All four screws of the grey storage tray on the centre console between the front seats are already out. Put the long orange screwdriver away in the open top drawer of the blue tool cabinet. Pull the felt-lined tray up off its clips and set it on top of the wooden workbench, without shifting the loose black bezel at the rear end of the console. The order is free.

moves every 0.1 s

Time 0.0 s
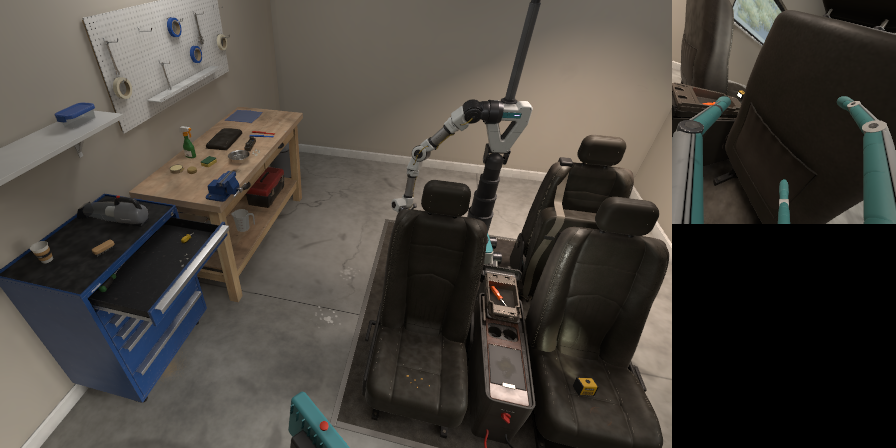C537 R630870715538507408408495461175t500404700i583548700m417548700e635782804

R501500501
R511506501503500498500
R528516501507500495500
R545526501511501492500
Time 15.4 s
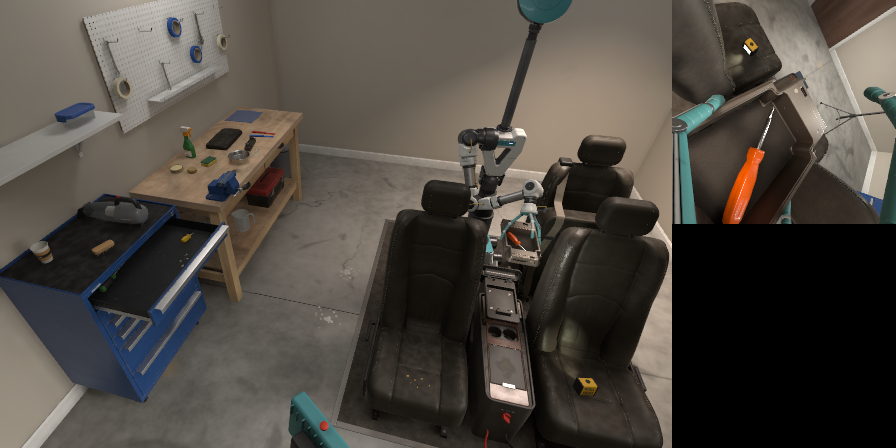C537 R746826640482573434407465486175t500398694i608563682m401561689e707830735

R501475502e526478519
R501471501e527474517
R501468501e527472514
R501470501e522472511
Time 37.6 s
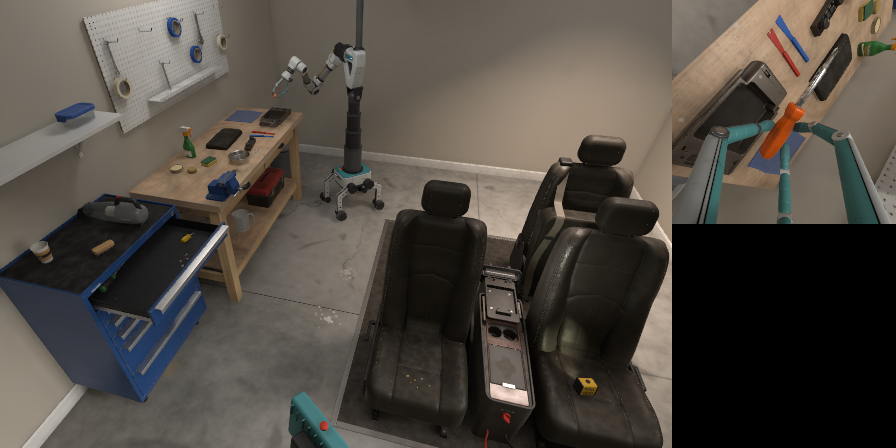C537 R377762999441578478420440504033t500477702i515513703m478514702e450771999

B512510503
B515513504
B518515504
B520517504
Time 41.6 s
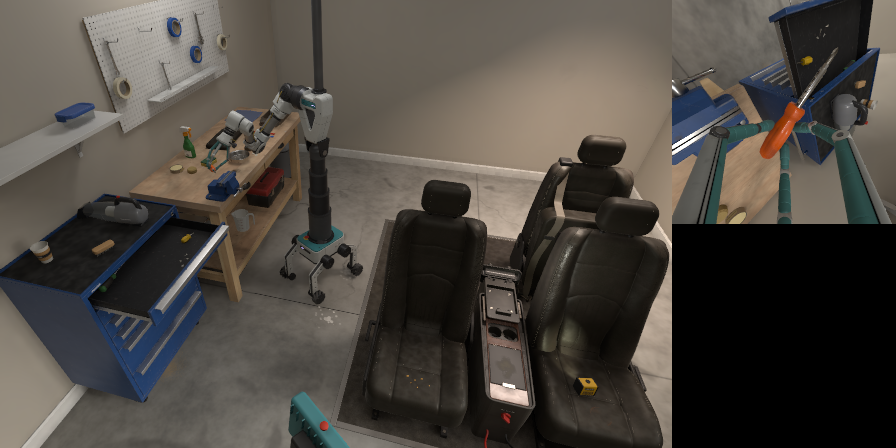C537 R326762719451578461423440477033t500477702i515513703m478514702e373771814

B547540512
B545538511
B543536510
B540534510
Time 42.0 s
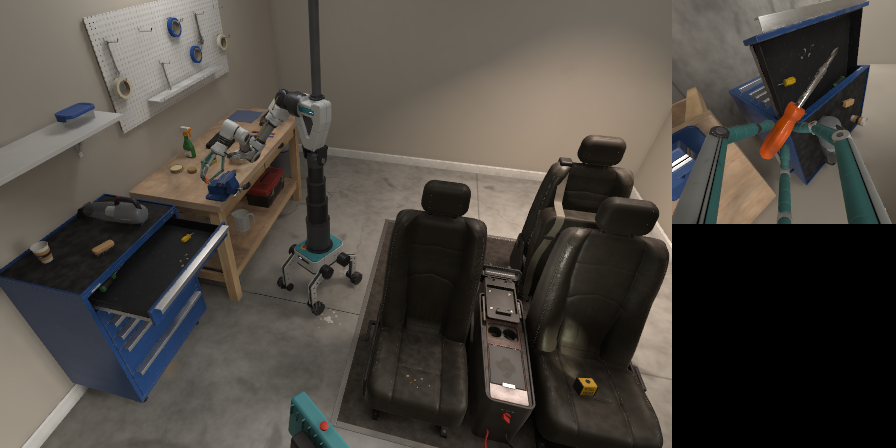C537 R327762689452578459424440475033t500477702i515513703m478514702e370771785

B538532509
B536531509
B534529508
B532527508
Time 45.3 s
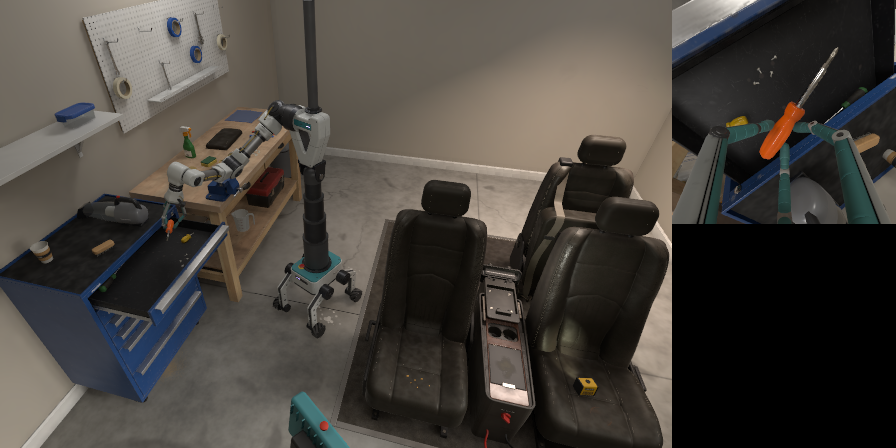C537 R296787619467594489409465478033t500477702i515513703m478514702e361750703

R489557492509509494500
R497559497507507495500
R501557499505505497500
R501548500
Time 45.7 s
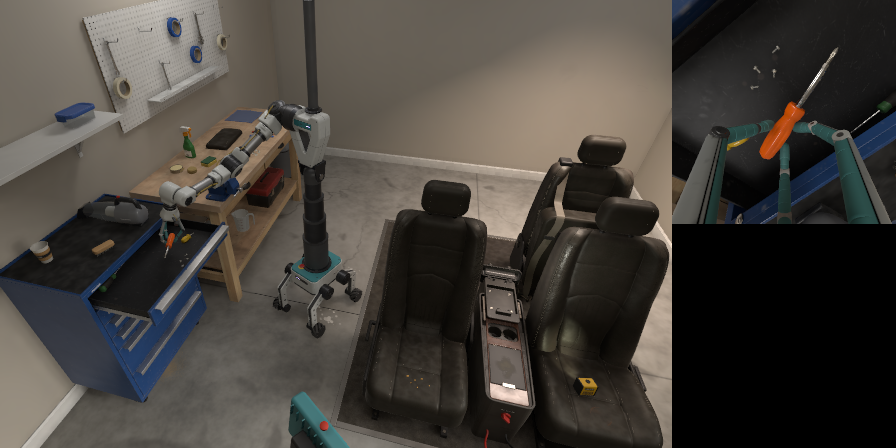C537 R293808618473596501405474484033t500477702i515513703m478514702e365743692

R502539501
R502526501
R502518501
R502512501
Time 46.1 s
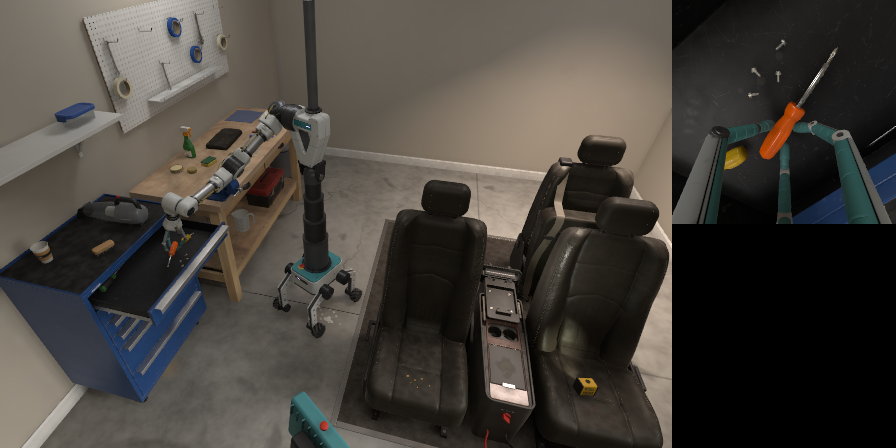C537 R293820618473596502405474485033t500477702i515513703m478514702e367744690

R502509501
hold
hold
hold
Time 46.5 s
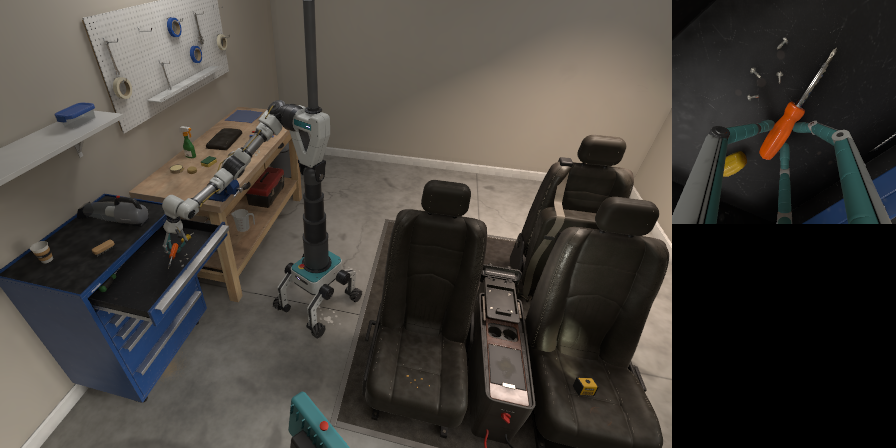C537 R293822618473596502405474485032t500477702i515513703m479514702e368744689

hold
hold
hold
R503498501
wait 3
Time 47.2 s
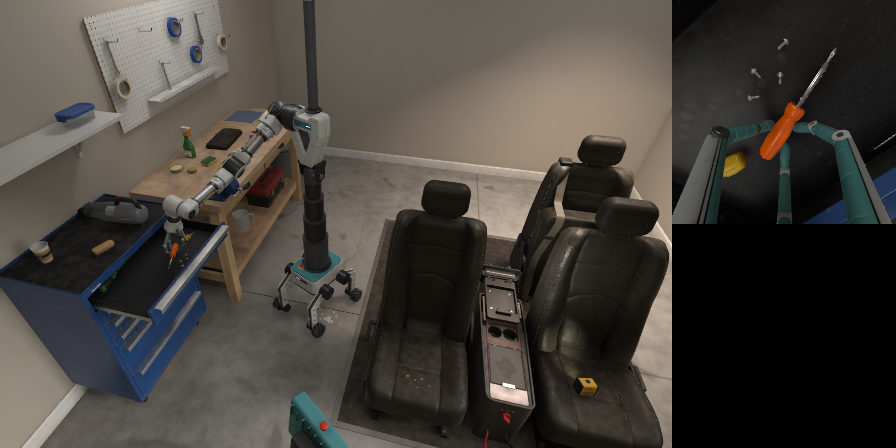C537 R293822618473596502405474485032t500477702i515513703m479514702e368744690

R502500502
R502502502
R502504501
R502498501
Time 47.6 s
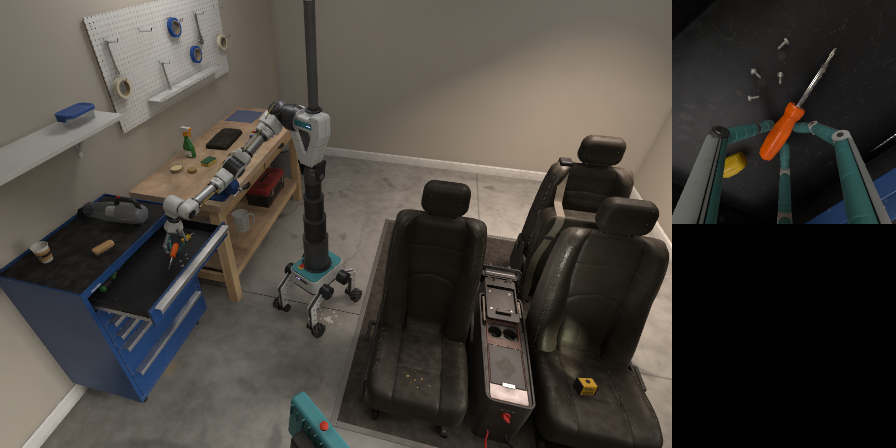C537 R293823618473596502405474485032t500477702i515513703m479514702e368744689

hold
hold
hold
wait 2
R502497501t500509498i493491497m502497499
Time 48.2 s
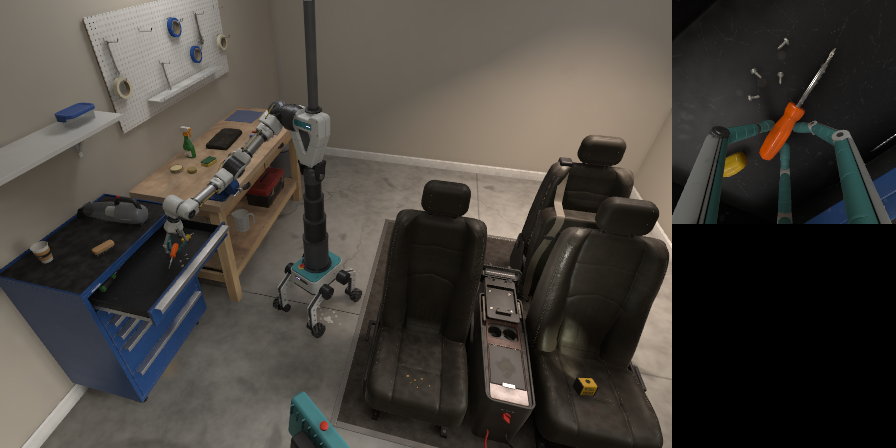C537 R293822618473596502405474485032t500477702i515513703m479514702e368744690

R502496501t500503499i498496499m501499500
R502495501t500499500i501500500m499500500
R502493501t500499500i501501500m499501500
R502486501t500499500i502501500m498501500
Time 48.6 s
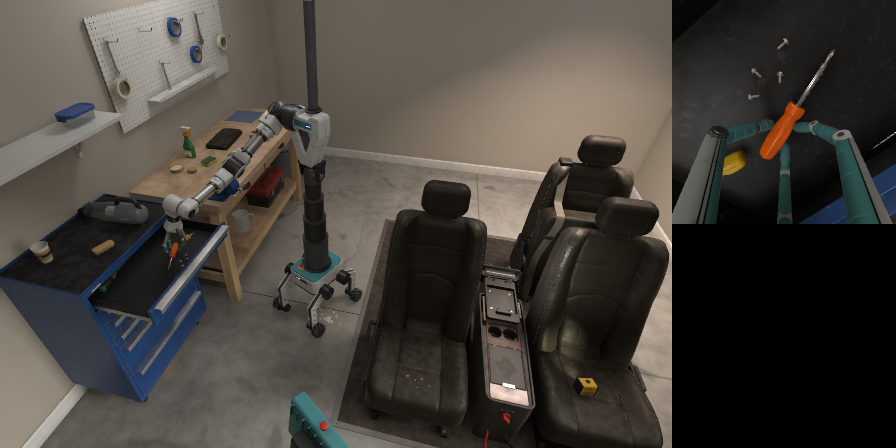C537 R293821618473596502405474485035t500475702i516514703m478515702e368744690

R502477501t500498500i502501500m497501500
R502464501t500496499i505502499m496502499
R502454501t500494498i509503497m495502498
R505445503499499501500t500492498i511503497m492503498
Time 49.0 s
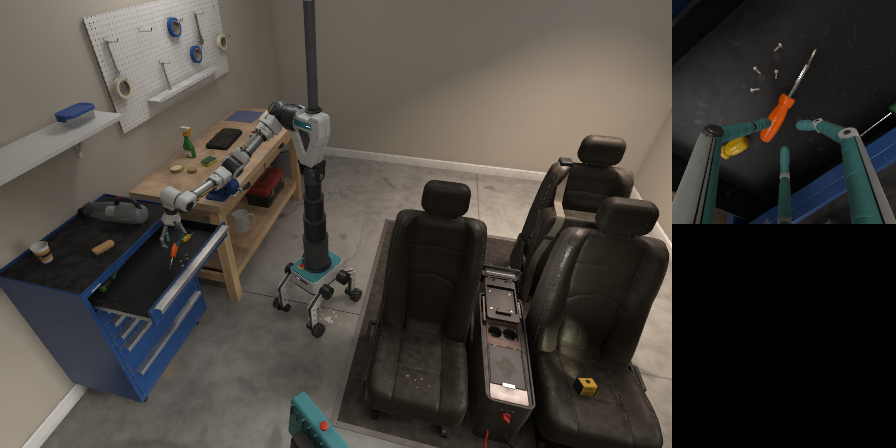C537 R293809618473596501405474485048t500470701i524516701m473517701e366744692

R508440504498498502500t500489499i512504498m490505499
R516441510495495505500t500487499i513505499m488506499
R522444515493493509500t500486499i513507499m487507499e494527534
R529454519491491512500t500485500i514508500m486508500
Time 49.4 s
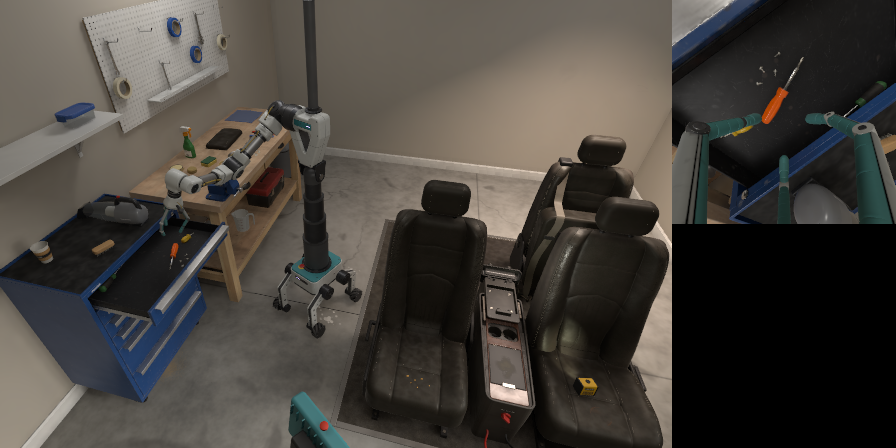C537 R298789621466594493408465481083t500452699i540523699m457525700e364750700

R532461521490490513500t500486500i513508500m487508500
R533467522489490513500m493504500
R532470521489490513500i504502500m498501500
R529474518491491511500m501499500
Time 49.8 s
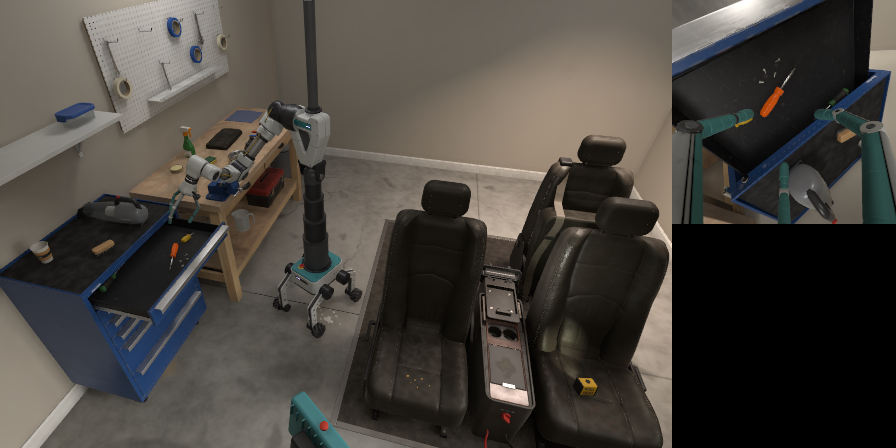C537 R308777627453585476418448476105t500441699i551530700m448530700e365763716

R524479514493492509500
R515486509496495506500
hold
hold
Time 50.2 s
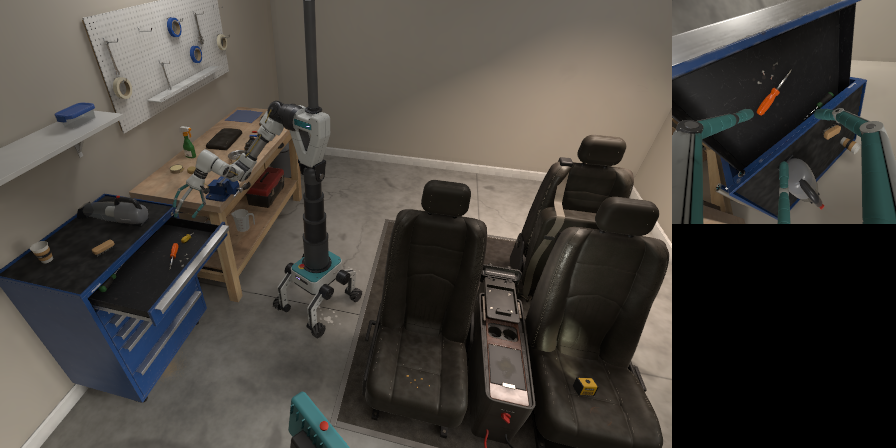C537 R312772630449580468423441474105t500441699i551530700m449530700e367768723

hold
R502499500
hold
hold
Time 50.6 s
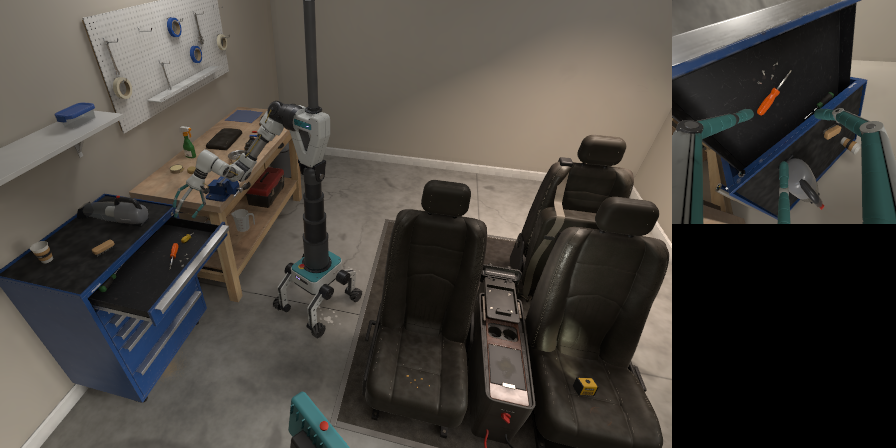C537 R312772630449580469423441474105t500441699i551530700m449530700e367767723

hold
hold
hold
hold
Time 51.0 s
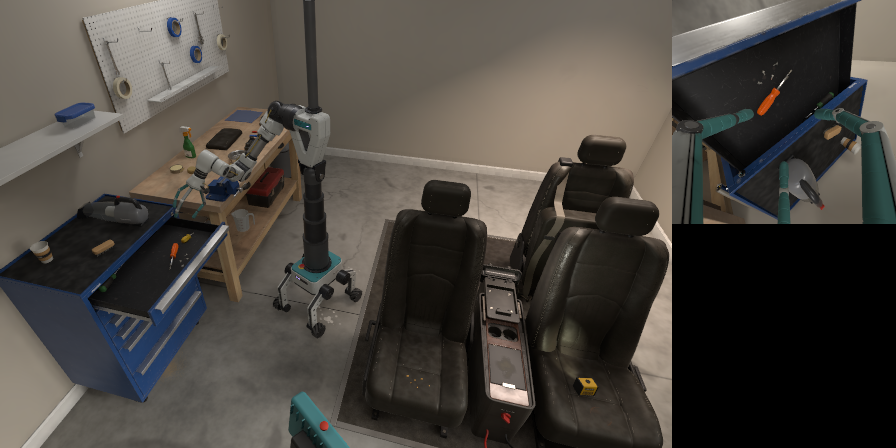C537 R312772630449580469423441474105t500441699i551530700m449530700e367768723

done
